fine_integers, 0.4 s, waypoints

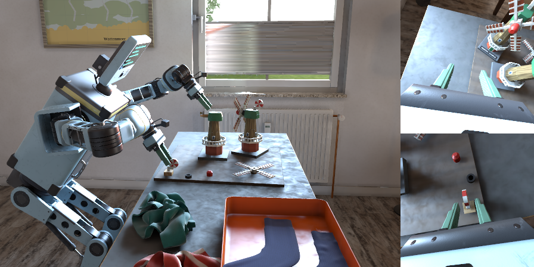R 467 -191 71, 54 -4 -84, -7 -100 0, 36. L 594 269 202, 64 -4 -76, -5 -100 0, 60. Base. Camera 730 -1661 573, -9 96 -26, 100 9 -1
46707,-19118,7119,29965,-993,8730,3618,59379,26895,20174,29327,-804,10702,6031,0,0,0

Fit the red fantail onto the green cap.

47376,-19159,4947,29965,-986,8757,3618,59390,26924,20158,29323,-799,10703,6031,-24,-17,1
